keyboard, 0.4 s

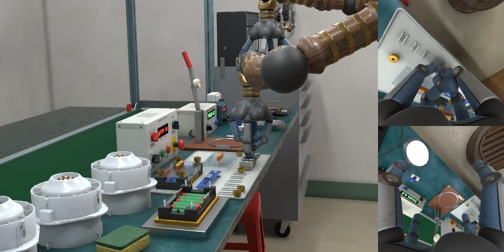R 295 151 1985, 0 100 0, -32 0 -95, 195, tips 0 -110 179, 109 0 179, 0 109 179, -109 0 179. L 179 391 1559, -4 99 -14, 96 0 -29, 0, tips 0 -14 154, 10 0 179, 0 25 113, -10 0 179. Base. Camera 426, -1 18 98, 100 3 0

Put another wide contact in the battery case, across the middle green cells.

L> a2 r40 s3 e4 l1
